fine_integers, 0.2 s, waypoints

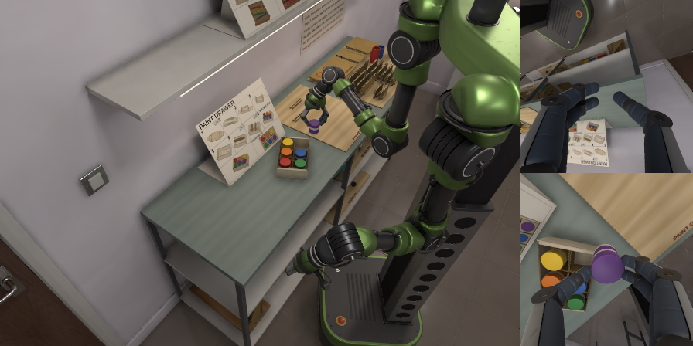R 331 -445 1007, -6 -2 -100, -96 -26 6, 38, tips 0 -27 144, 12 28 146, -12 27 146. L 395 301 1076, 15 -35 -93, 86 50 -5, 20, tips 0 19 145, 12 -18 147, -12 -18 147. Base. Camera 458 840 2062, 6 -67 -74, -100 -7 -2
33126,-44470,100749,24589,-18737,-533,3792,0,-2713,14449,1151,2833,14641,-1151,2744,14643,39530,30075,107579,13933,24444,-3390,1962,0,1867,14545,1151,-1842,14683,-1152,-1767,14665,0,0,0

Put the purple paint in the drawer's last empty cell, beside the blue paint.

37540,-40615,100188,25658,-17343,-440,2300,0,-322,13556,1151,651,13951,-1152,767,14072,39529,30071,107583,13929,24435,-3404,2022,0,1932,14560,1151,-1882,14743,-1151,-1806,14649,4,-3,5
